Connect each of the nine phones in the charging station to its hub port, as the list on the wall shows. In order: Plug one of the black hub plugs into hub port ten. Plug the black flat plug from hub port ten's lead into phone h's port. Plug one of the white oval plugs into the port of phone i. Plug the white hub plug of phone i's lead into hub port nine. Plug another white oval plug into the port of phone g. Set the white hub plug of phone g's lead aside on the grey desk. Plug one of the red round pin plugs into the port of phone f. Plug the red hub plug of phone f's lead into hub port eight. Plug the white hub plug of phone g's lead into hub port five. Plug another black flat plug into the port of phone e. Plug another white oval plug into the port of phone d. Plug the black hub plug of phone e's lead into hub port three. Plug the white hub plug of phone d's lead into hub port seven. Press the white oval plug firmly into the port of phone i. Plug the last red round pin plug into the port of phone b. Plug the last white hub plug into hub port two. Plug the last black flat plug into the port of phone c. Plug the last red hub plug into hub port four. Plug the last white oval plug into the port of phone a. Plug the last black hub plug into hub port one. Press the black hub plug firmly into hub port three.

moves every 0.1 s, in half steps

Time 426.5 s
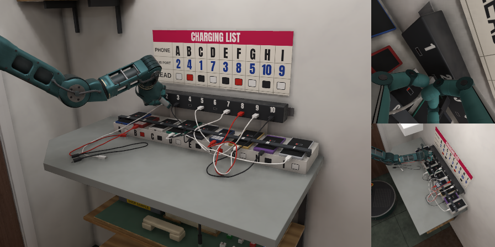C519 R477590575542559569589459481013t500484637i491495624m484509636e414558497

R511498516m521489483
R512498516m521489484
R512498518m521490484
R510498517m521489483
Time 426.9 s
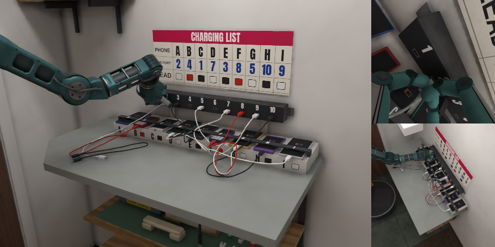C519 R478590577542560569589459481013t500485637i491495623m484509636e415557498

Rm521490484
R508500512i501500502m521490484
Rm521490484
Rt500515488m521490484
Rt500512491i501500501m517492488
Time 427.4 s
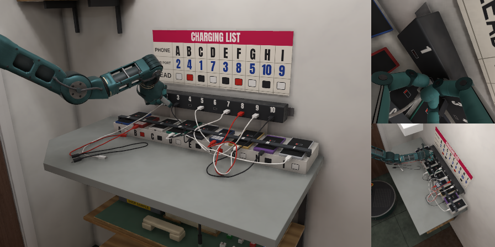C519 R478590577542559569589459481014t500484637i491495623m484509636e415556499

R504500506t500504498m506497497
R501500503t500499500i501500500m500500501
R500500500t500498500i501501500m499501500
R500502500t500498500i502501500m498501500
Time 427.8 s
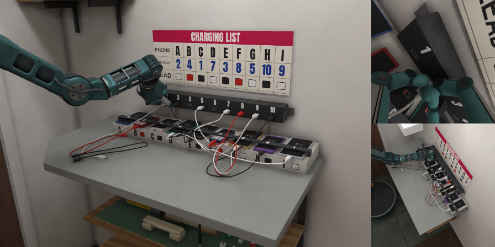C519 R478590577542559569589459481014t500483637i491495623m483510637e415557498

R496504494503502499500t500497500i503502501m497502500
R491504490503502497500t500495500i508504504m496503500
R490504487505502498500t500497500i516509509m498501500
R493504486t500499500i519511510
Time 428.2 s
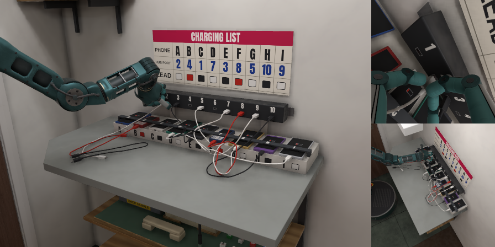C519 R477591575544556570588458478014t500479637i501501629m480512636e413561496

R493506486504502500500t500502500i516509509m502499500
R494506489505502498500i511506505m503498500
R492506488505502498500i506503503m503498500
R492504488
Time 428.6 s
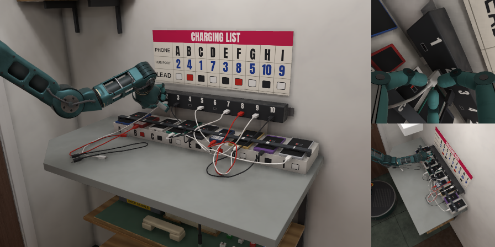C519 R475592572545554571587458476021t500481637i515509636m483510636e410565493

R497502492503500499500i502501501
hold
hold
Rt500503499i498499500m502499500
Rt500505499i496498500m504498500
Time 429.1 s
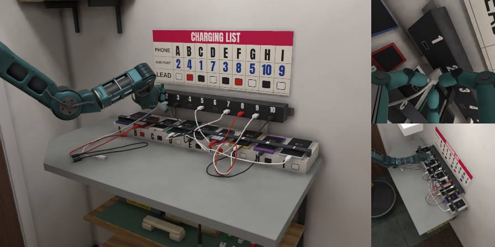C519 R475592572546553572587458476021t500481637i516509636m484509636e409566492

Rt500505500m504498500
Rt500504500i496498500m504498500
Rt500504500i496498500m504497500
Rt500504500i496498500m504498500
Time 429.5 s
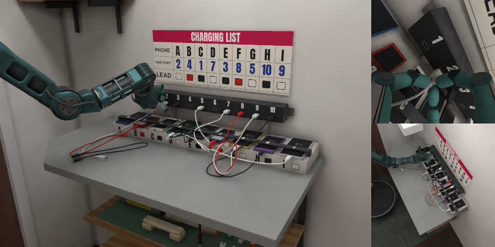C519 R475592572546553572587458476010t500487636i511507636m488507637e409566492

Rt500504500i496498500m504497500
Rt500504500i496498500m502499500
Rt500505500i496498500m500500499
Rt500505499i496498500m500500499
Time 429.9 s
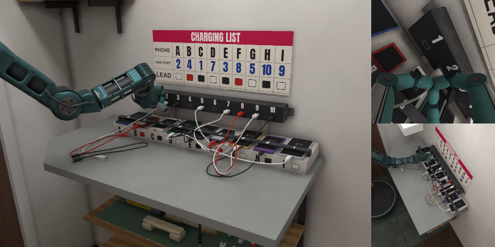C519 R475592571546553572587458476003t500490637i508504636m490506637e409566492

Rt500505500i496497500
Rt500505500i495497500
Rt500506499
Rt500507499i494497499
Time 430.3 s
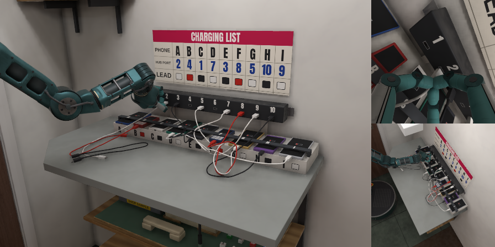C519 R475592571545553572587458476001t500493639i506503638m489506637e409566492

Rt500505496i494497495m504498497
Rt500511491i486492488m512493491
Rt500517485i480488479m519489484
Rt500518485i478488478m519489483
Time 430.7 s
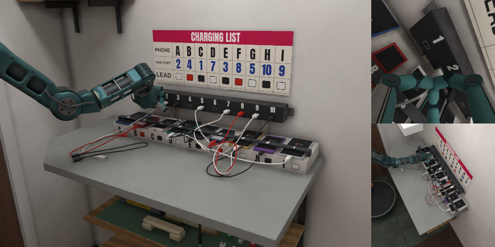C519 R475592571545553572587458476000t500494638i505503637m492505635e409566492

hold
hold
hold
hold
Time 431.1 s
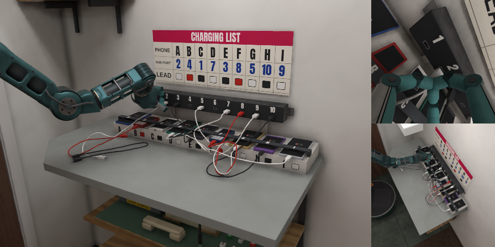C519 R475592571545553572587458476000t500494637i505503637m492504635e409566492

hold
hold
hold
hold
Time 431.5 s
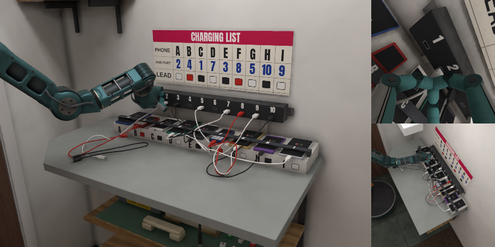C519 R475592571545553572587458476000t500494637i505503637m492504635e409566492

hold
R503498508
R507496510
R509496510
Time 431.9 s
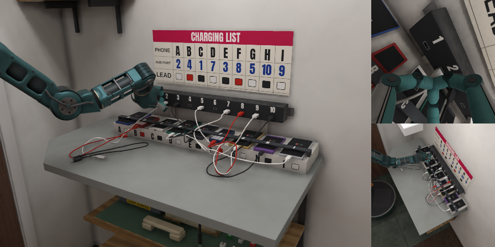C519 R475592571545553572587458476000t500494637i505503637m492504635e409566492

R508498512
R509500515
R511500516
R512500516
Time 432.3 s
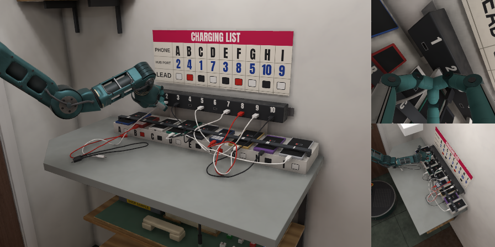C519 R475591572545553572587458476000t500494637i505503637m492504635e409565493

R512500518
R511502516
R509498515
R510498517
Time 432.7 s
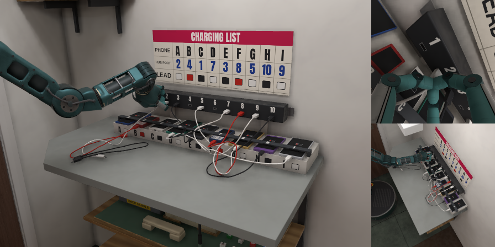C519 R476591572545553572588458476000t500494637i505503637m492504635e410564493

R512500518
hold
R512500518
hold
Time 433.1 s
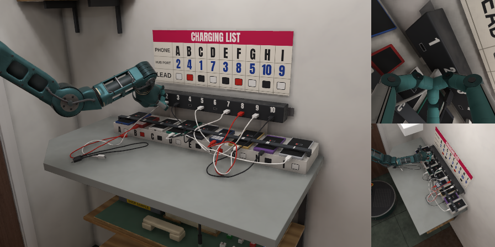C519 R476591573545553572588458476000t500494637i505503637m492505635e410564494

hold
hold
hold
R506500511t500517487i480488480
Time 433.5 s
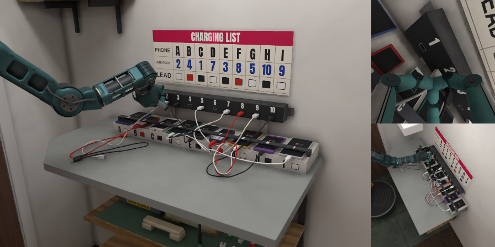C519 R476591573545553572588458476000t500494637i505503637m492505635e410564494

R503500503t500510491i487492486m512493489
R501502503t500497497i501500495m500500497
Rt500488500i511506499m492505501
R501498503t500487501i512507500m491505502
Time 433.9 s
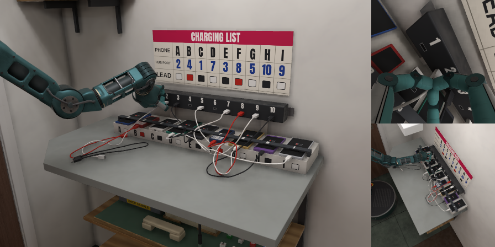C519 R476591573546553572587458476003t500490635i507504634m491505634e410565493

R498500499t500488501m490506503
R496500494t500496500m496503501
R493500490
R494500489t500502500
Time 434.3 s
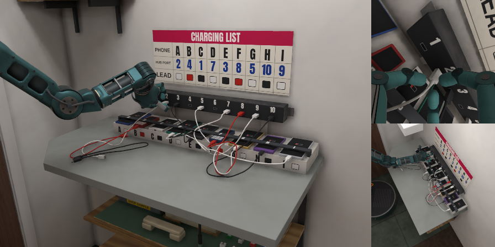C519 R475591572546553572587458476023t500479636i517510636m482510636e409566492

R493500490
R496500494
hold
hold
